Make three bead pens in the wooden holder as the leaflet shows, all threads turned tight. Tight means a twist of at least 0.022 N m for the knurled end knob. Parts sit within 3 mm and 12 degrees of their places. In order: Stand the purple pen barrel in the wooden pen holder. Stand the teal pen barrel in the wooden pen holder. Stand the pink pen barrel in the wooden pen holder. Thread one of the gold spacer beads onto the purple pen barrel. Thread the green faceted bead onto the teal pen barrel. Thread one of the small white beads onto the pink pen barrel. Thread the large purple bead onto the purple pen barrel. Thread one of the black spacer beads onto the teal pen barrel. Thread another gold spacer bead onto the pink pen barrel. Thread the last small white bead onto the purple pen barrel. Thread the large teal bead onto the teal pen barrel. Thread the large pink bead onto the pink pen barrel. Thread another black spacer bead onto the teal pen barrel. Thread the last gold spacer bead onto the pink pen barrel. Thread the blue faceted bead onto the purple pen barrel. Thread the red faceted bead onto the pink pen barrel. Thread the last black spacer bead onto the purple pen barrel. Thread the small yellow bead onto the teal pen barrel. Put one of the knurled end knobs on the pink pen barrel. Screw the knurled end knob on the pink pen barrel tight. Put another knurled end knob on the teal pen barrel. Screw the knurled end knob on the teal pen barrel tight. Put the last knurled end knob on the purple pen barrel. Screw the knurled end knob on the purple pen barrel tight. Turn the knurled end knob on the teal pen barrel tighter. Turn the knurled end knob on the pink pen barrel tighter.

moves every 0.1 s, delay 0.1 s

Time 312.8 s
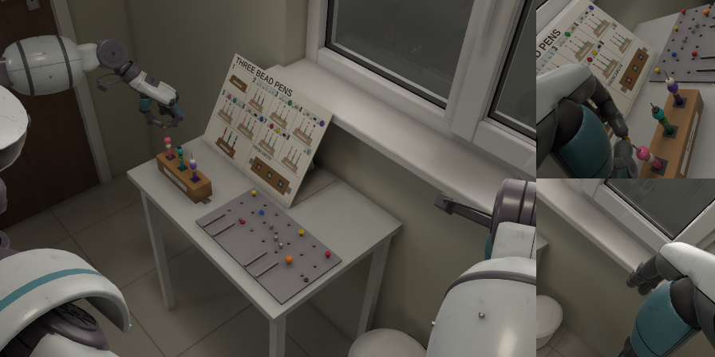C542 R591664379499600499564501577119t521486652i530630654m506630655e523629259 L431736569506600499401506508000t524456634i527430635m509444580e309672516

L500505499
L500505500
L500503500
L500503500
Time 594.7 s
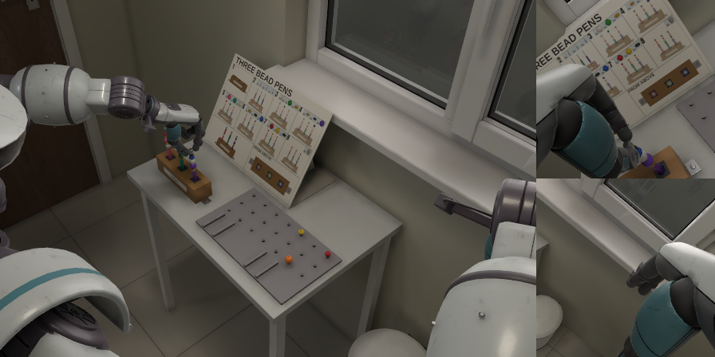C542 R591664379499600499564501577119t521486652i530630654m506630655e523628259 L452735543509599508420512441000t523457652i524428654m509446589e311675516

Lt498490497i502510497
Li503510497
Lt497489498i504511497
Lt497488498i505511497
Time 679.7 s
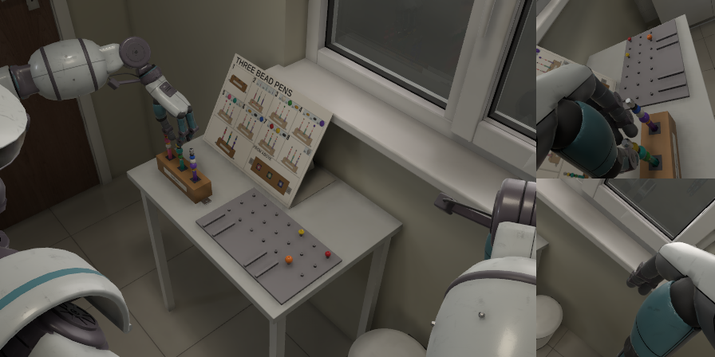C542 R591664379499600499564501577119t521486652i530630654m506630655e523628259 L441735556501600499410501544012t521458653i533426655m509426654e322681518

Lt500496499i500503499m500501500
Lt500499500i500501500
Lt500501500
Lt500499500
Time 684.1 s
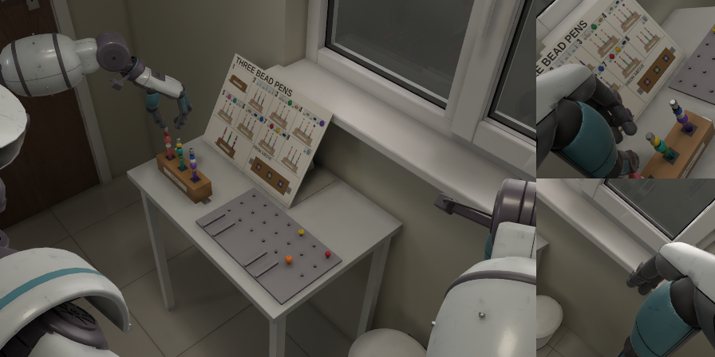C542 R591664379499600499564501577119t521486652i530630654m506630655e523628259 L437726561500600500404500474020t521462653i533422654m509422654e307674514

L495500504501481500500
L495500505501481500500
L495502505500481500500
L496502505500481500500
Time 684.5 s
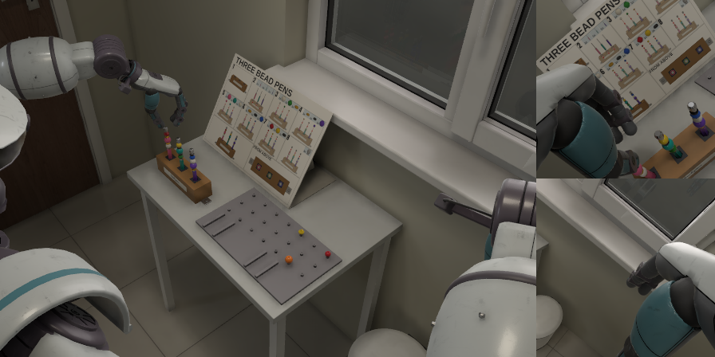C542 R591664379499600499564501577119t521486652i530630654m506630655e523628259 L435726563500600501415500448020t521462653i533422654m509422654e304672514

L496502504500481500500
L496502504500480501500
L495502504500480501500
L496502505501481501500
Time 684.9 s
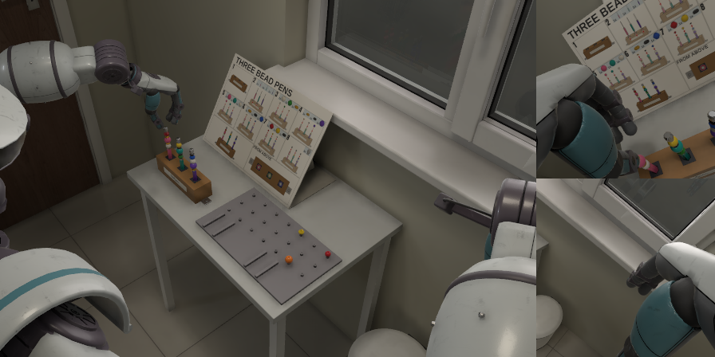C542 R591664379499600499564501577119t521486652i530630654m506630655e523628259 L433727565500600500432500427020t521462653i533422654m509422654e304673513

L495502505501481500500e505501502
L496502505500481500500e507501503
L496502504500481501500e509502504
L496503504500481501500
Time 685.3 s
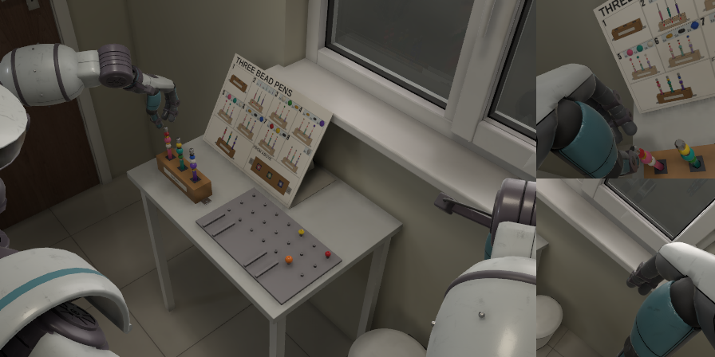C542 R591664379499600499564501577119t521486652i530630654m506630655e523628259 L431727567501600500455500411020t521462653i533422654m509422654e306674514

L496502504500481501500
L497501504500485501500
L498501502501489501500
L499501501501494501500
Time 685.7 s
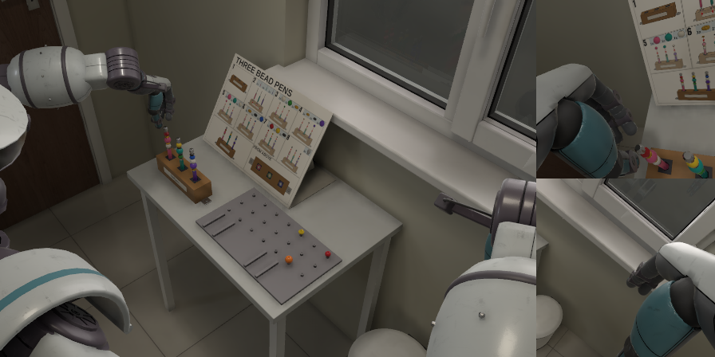C542 R591664379499600499564501577119t521486652i530630654m506630655e523629259 L430728569500600500477500403020t521462653i533422654m509422654e310675516

hold
hold
hold
L503508497
L506515494499500500500
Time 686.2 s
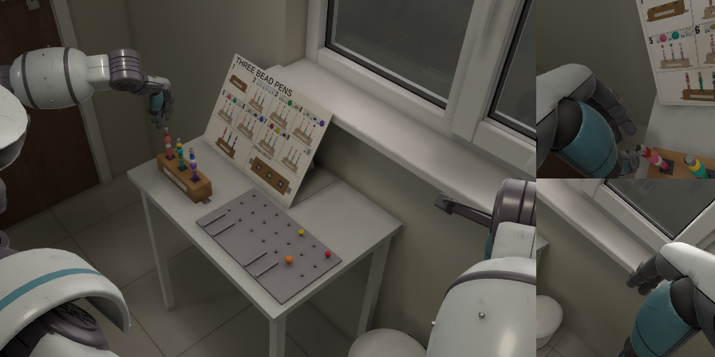C542 R591664379499600499564501577119t521486652i530630654m506630655e523629259 L429728569499600501480501402020t521462653i533422654m509422654e312676516

L506518493
L503514495
L501509497
hold
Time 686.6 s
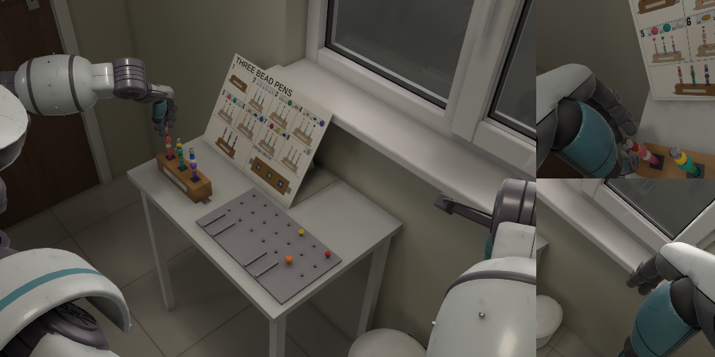C542 R591664379499600499564501577119t521486652i530630654m506630655e523629259 L431734567499600500480500402020t521462653i533422654m509422654e313679516

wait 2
Lt500498500i500501500m500501500
Lt500495500i500504500m500504500
Lt500495500
Lt500495500i500505500m500504500
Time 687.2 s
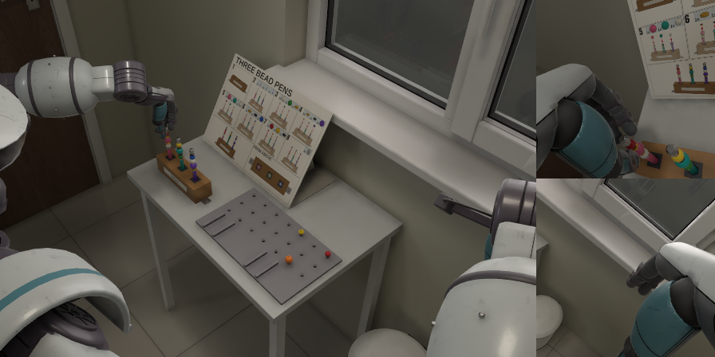C542 R591664379499600499564501577119t521486652i530630654m506630655e523629259 L431735566499600500480500402017t521461653i534423655m509423654e313679516

Lt500496500i500505500m500505500
Lt500496500i500505500
Lt500496500i500505500m500505500
Lt500496500i500505500m499500500
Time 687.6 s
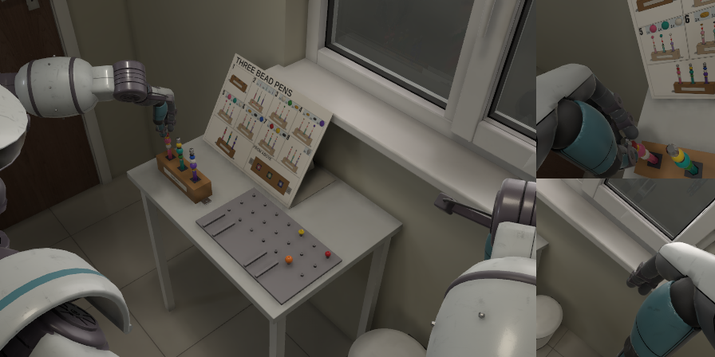C542 R591664379499600499564501577119t521486652i530630654m506630655e523629259 L431735566499600500480500402006t521455653i534429655m509429654e313679516

Lt500499499i500501499m500501499
Lt501495498i499502499m500502499
Lt501493497i499503498m500504498
Lt501495498i499502499m500503499
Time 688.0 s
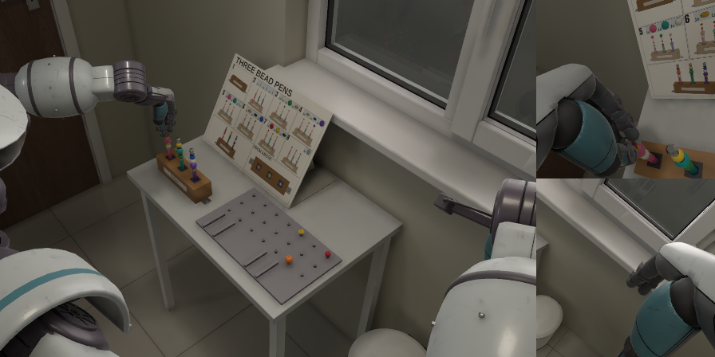C542 R591664379499600499564501577119t521486652i530630654m506630655e523629259 L431735566499600500480500402002t521453653i534431655m509430654e313679516

L500500500500503500500t501495499i499503499m500503499
L499499500500515500500
L498499501500528500500e478488493
L497500501500535499500t500494498
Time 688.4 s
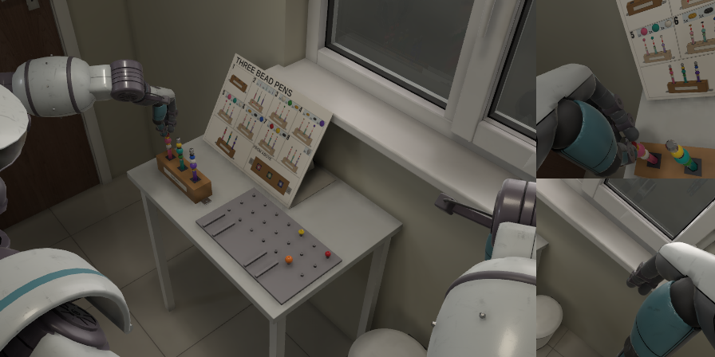C542 R591664379499600499564501577119t521486652i530630654m506630655e523629259 L431735566499600500468500405002t522453653i533431655m509430654e311679515

L497499502500537499500t500493498i499505499m500503499
L498500502500537499500t500492497i499505498
L499500502500537499500m500503499
L498500502499537499500i499506498m500503499
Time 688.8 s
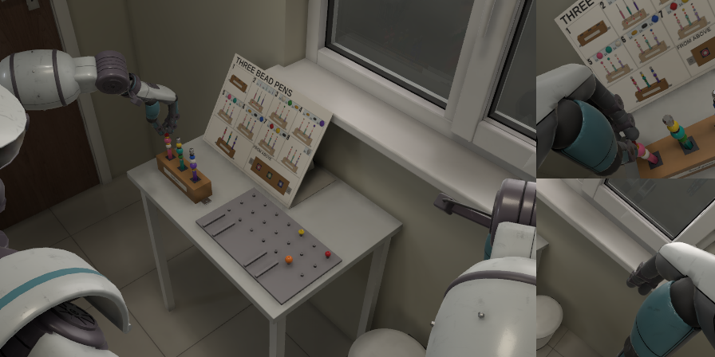C542 R590664379499600499564501577119t521486652i530630654m506630655e523628259 L431735567498600501430499429000t523451653i534430655m509432654e304674513

L498499503499536499500e500495501
L499499503499536499500
L500499503500536499500
L501499502499536499500
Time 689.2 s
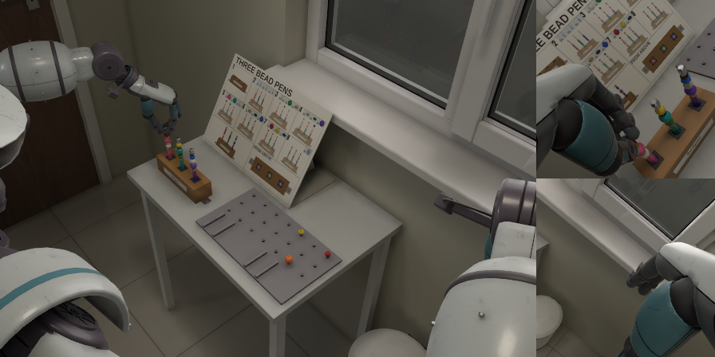C542 R591664379499600499564501577119t521486652i530630654m506630655e523628259 L430735567499600501404499472000t524450652i534430655m509433654e304673513

L500499502499536500500
L501499502499537500500
L501499502500537500500e534507512
L501499501500526500500
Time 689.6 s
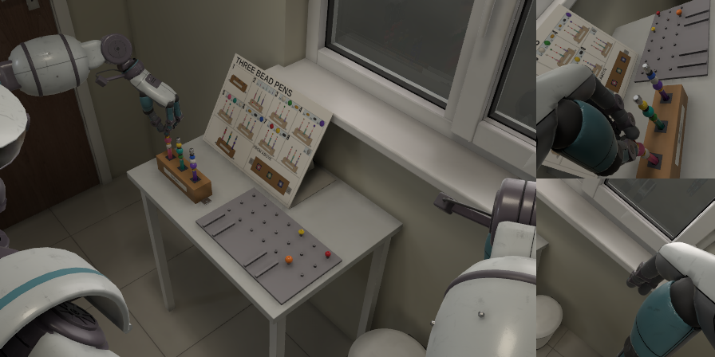C542 R591664379499600499564501577119t521486652i530630654m506630655e523628259 L430736568501600501404500529000t524450652i534429655m509435653e313677516

L501498501500512500500
hold
hold
hold
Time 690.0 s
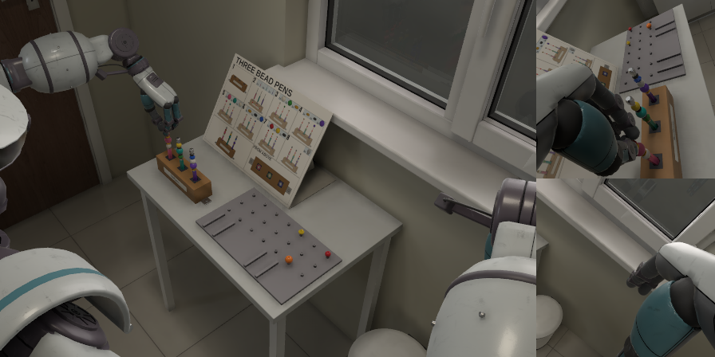C542 R591664379499600499564501577119t521486652i530630654m506630655e523628259 L430735569501600501410501544000t524449652i534429655m509435653e319678518

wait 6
Lt498496499i498506498
Lt498500500i499503498m500496501
Lt497504501i499500499m500494501
Lt497506501i500500499m500493502
Lt498506501m501493502
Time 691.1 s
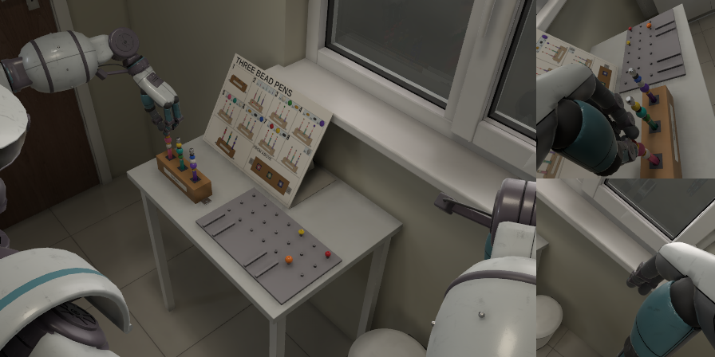C542 R591664379499600499564501577119t521486652i530630654m506630655e523628259 L430735569501600501410500544000t523451652i534428655m508434653e319678518

Li499500500
Lt500501500
Lm500501500
hold
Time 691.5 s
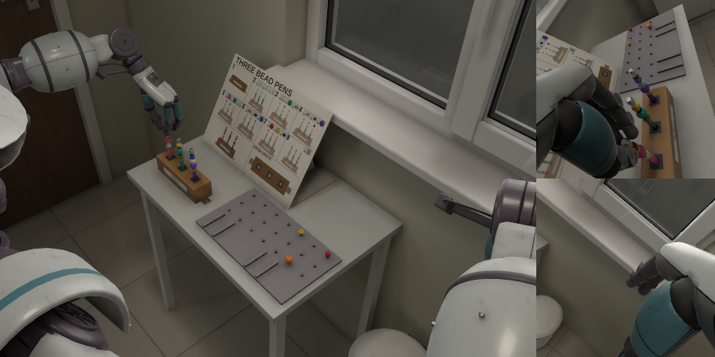C542 R591664379499600499564501577119t521486652i530630654m506630655e523628259 L430735569501600501410500544008t521456653i533428655m509427655e319678518

Li501500500
hold
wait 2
Lt500504500i500496500m500496500
hold
